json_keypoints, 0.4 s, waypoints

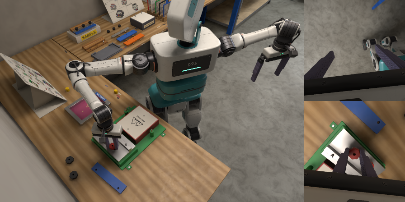R 315 -469 84, 0 0 -100, -41 -91 0, 32. L 279 349 289, 0 0 -100, 0 -100 0, 128. Base. Camera 888 -417 1026, -64 18 -75, 29 96 -2
{"right": {"points": [314.6, -469.3, 203.6, 325.3, -445.1, 83.7, 303.9, -493.0, 83.6]}, "left": {"points": [279.2, 349.1, 409.3, 279.3, 275.1, 289.3, 279.2, 423.1, 289.3]}, "base": [0.0, 0.0, 0.000]}

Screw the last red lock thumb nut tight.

{"right": {"points": [314.3, -468.6, 203.5, 324.3, -465.9, 83.6, 304.8, -471.1, 83.5]}, "left": {"points": [279.2, 349.3, 409.3, 279.3, 275.2, 289.3, 279.2, 423.2, 289.2]}}
